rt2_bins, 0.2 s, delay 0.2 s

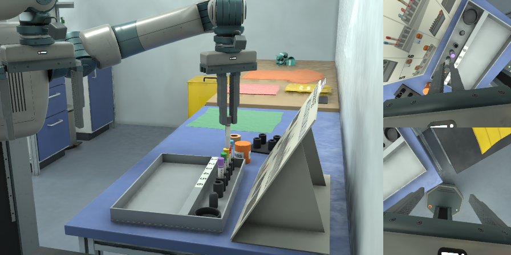R 442 25 229, 0 0 -100, 0 -100 0, 128. L 502 451 190, -1 1 -100, -25 -97 -1, 15. Base. Camera 1331 -247 472, -79 56 -27, 58 81 -1

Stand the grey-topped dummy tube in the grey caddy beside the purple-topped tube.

0 128 128 128 128 128 128 0 131 122 108 128 128 128 234 128 128 128
